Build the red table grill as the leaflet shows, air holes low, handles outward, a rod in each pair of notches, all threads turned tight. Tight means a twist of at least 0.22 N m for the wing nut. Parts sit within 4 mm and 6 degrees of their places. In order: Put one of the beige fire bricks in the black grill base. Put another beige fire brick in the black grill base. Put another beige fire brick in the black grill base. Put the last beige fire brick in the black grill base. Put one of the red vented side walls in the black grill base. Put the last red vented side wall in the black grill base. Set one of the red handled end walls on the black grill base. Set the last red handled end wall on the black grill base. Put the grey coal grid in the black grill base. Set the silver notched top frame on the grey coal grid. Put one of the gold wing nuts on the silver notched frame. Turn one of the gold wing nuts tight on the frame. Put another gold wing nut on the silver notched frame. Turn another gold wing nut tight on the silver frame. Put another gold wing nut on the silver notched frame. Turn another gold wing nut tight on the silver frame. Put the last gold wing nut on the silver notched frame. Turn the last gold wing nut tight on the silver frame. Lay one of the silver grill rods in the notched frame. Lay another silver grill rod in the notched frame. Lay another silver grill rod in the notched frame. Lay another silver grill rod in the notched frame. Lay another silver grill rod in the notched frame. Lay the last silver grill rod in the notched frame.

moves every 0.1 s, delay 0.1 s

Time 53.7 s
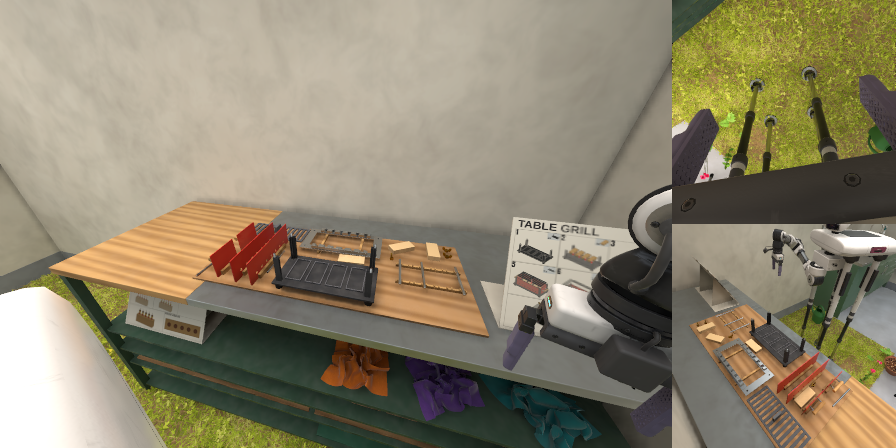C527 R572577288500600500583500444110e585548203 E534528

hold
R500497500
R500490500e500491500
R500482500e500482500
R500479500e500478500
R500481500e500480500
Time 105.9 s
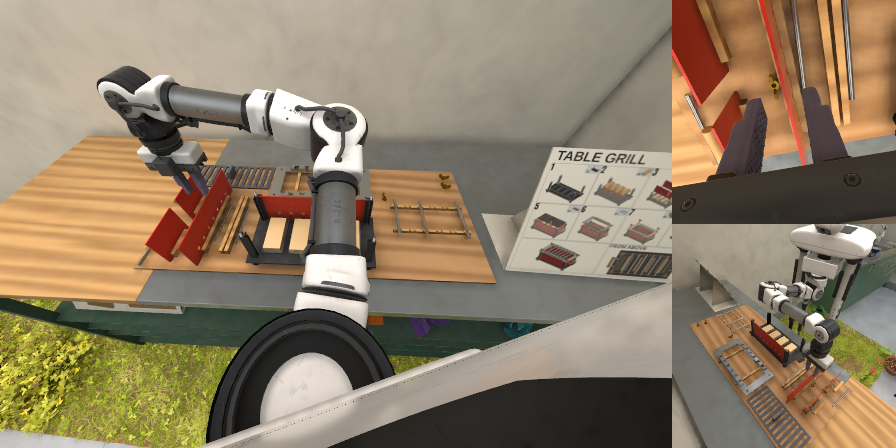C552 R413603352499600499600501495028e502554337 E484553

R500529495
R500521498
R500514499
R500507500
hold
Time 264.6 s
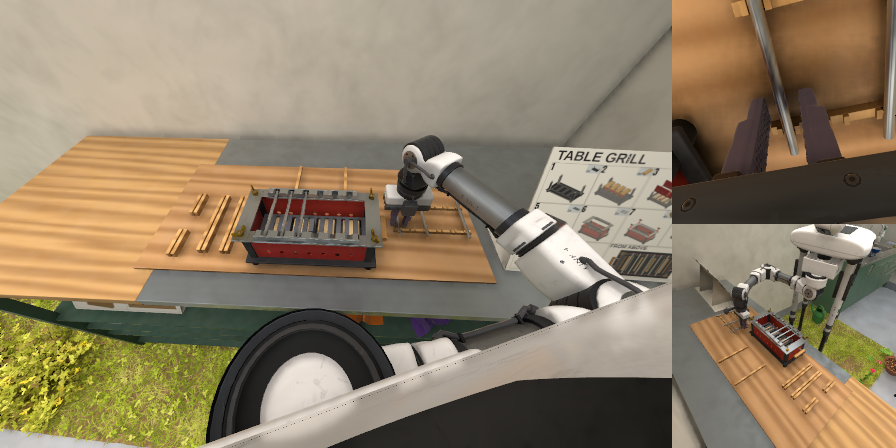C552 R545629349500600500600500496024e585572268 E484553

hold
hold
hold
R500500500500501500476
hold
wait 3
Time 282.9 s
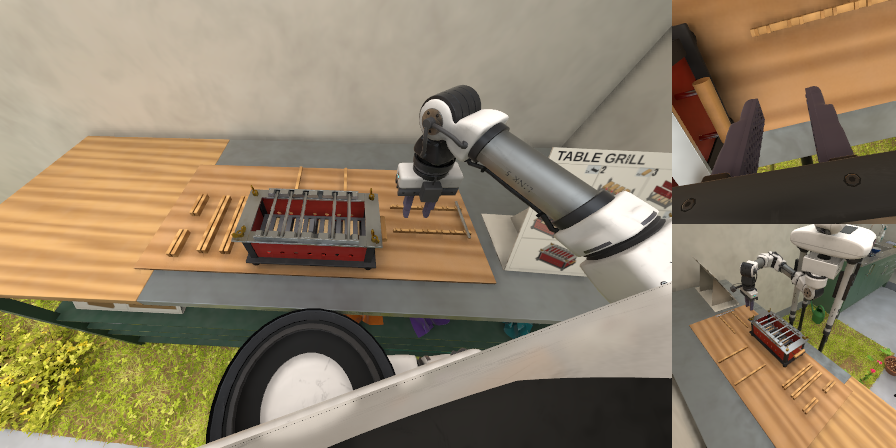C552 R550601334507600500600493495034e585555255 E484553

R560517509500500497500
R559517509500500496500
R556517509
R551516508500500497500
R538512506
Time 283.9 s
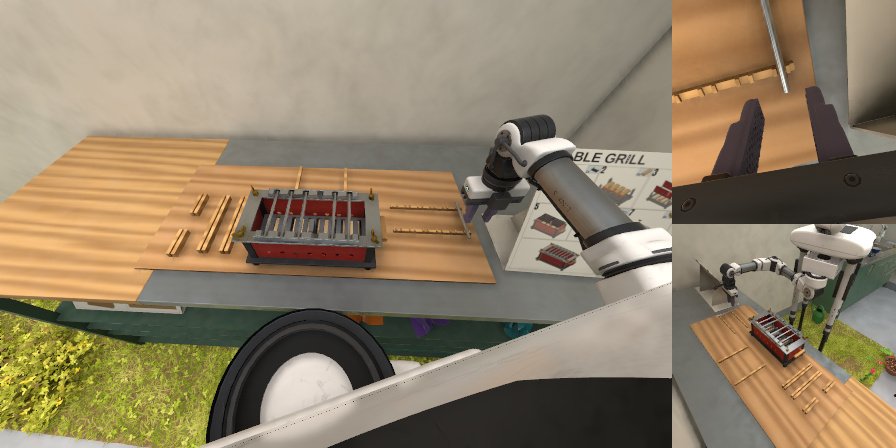C552 R591613341513599500599487495034e586563251 E484553

hold
R500500500
R501505503500500500486
R503513508
R504523513
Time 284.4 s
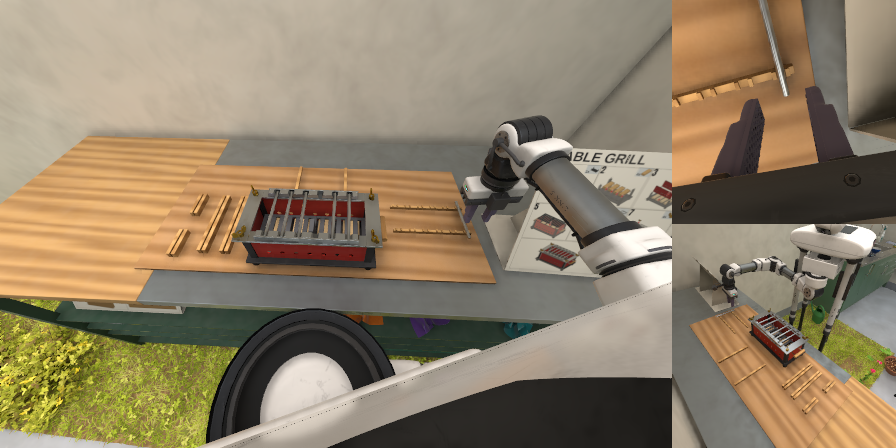C552 R591614342513599500599487495034e586564252 E484553

R506531515
R505530512
R502524506
R500514502
R500506500
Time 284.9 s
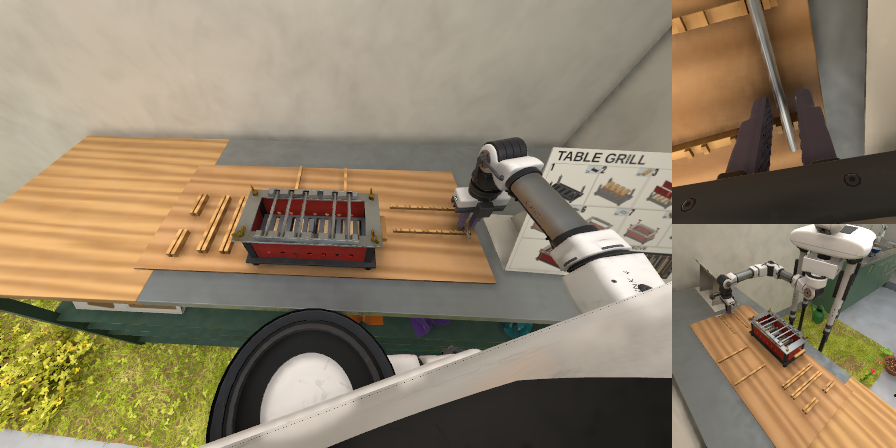C552 R593628347513599500599487495020e587570257 E484553

hold
hold
hold
R500499500500500500480
hold
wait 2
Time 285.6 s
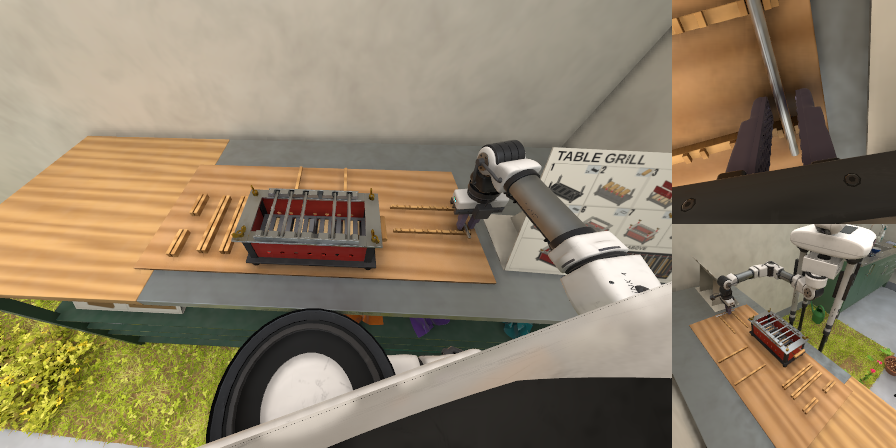C552 R593629347513599500599487495020e587571257 E484553

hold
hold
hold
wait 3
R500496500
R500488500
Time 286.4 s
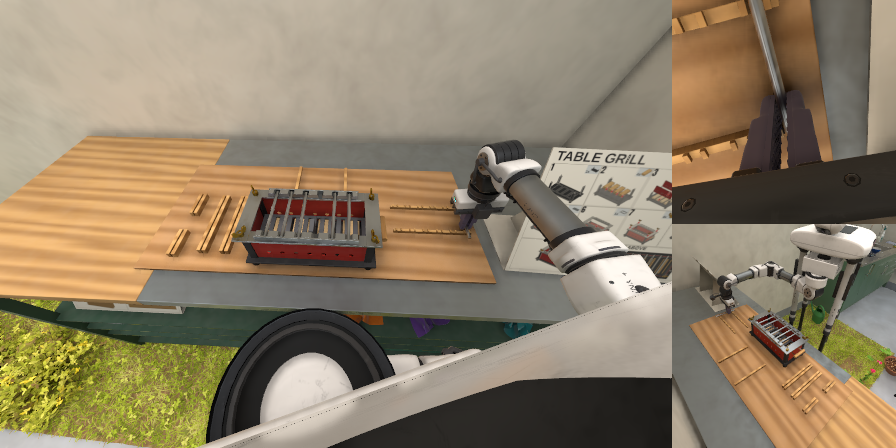C552 R593629347513599500599487495007e587571257 E484553

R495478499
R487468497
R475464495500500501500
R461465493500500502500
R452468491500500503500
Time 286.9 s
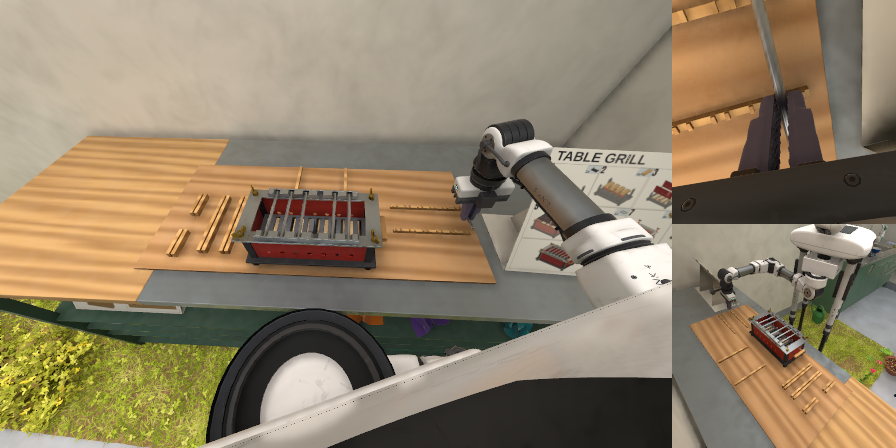C552 R587616346513599500599487495008e586564256 E484553

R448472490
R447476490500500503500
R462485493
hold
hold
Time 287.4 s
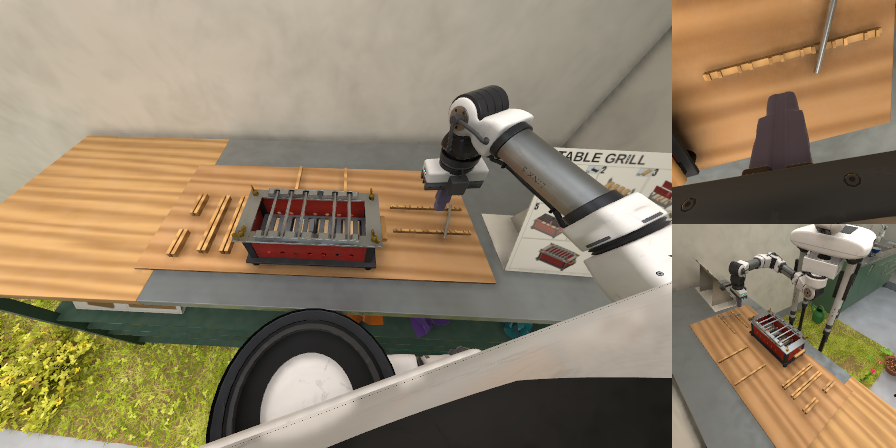C552 R562602341510600501599490495000e585556256 E484553

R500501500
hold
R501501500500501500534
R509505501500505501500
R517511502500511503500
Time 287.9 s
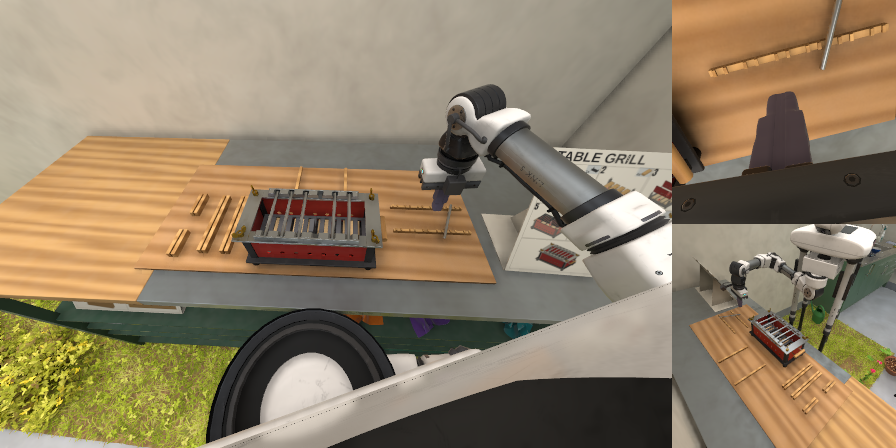C552 R562602341509600500599491495000e585556256 E484553

R527518503501518505500
R534522504501522506500
R530519504501519505500
R520513502501514503500
R510506501501507501500
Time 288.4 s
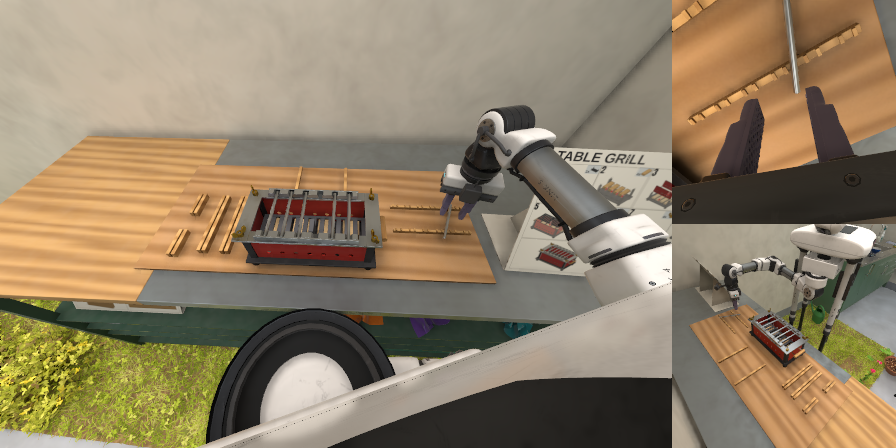C552 R575611343500600500594500465034e586563254 E484553

R503502501501502500500
hold
R500500500
R501501500500500499486
R503509504
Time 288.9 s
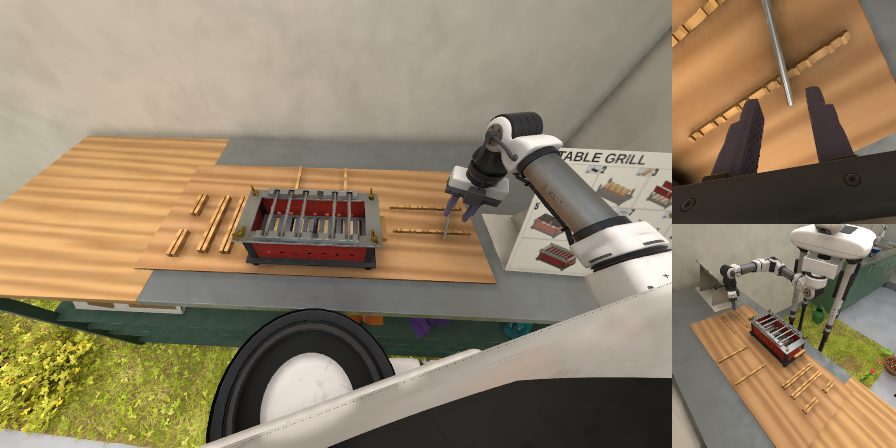C552 R578613343499600501591501459034e586564254 E484553

R504518509
R505527513
R506532514
R504528508
R501519503
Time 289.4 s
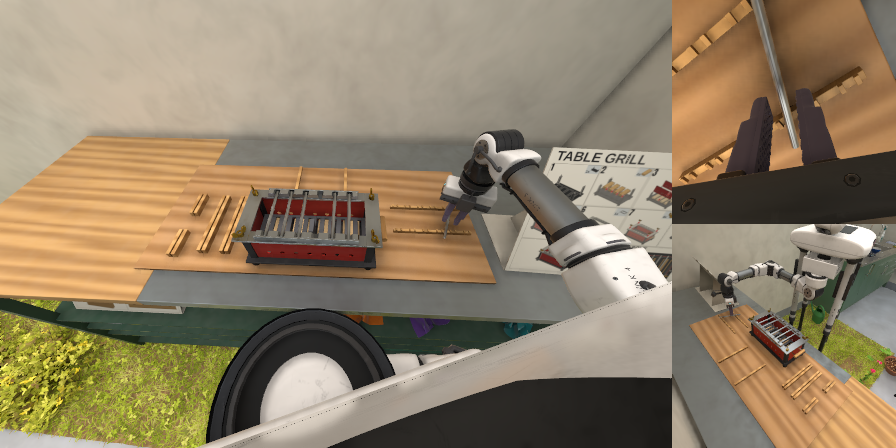C552 R581625349499600501591501458020e586569258 E484553

R500509500
R500503500
hold
hold
R500500500500500500480
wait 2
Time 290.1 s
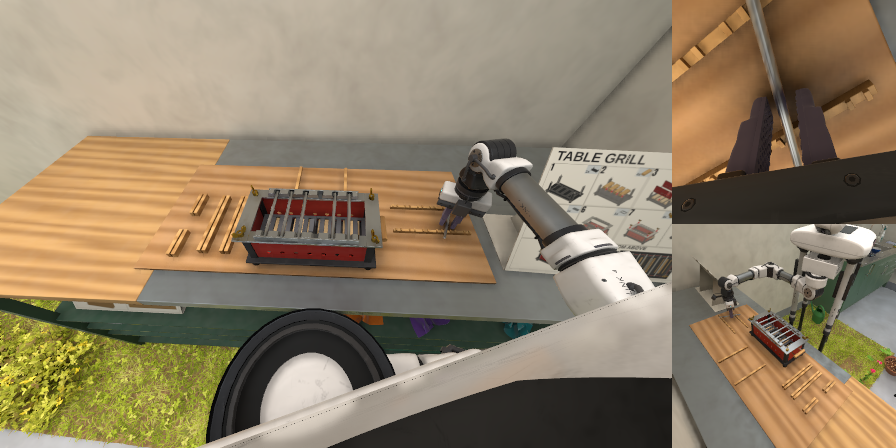C552 R581629349500600501591501459020e587572259 E484553

hold
hold
hold
R500495500
R500487500
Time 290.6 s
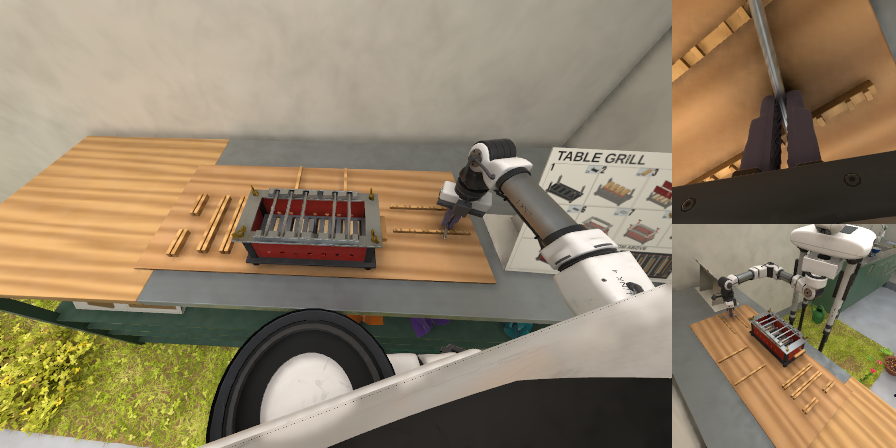C552 R581629349500600501591501459007e587572259 E484553

R495477499500499500500
R486467497500498500500
R474461495500497500500
R462461493500496500500
R454464491499495501500
